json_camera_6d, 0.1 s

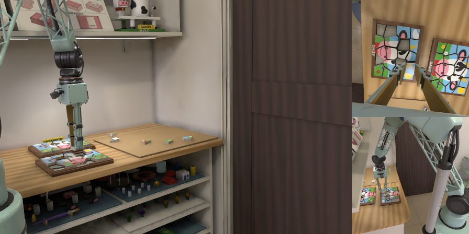R -403 102 1467, 3 98 19, -60 -13 79, 32. Base. Camera 425, -3 -98 -18
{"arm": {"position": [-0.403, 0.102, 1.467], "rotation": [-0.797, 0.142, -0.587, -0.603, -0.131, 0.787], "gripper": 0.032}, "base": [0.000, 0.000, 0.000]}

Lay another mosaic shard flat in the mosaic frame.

{"arm": {"position": [-0.402, 0.102, 1.468], "rotation": [-0.797, 0.140, -0.588, -0.604, -0.131, 0.786], "gripper": 0.000}, "base": [0.000, 0.000, 0.000]}
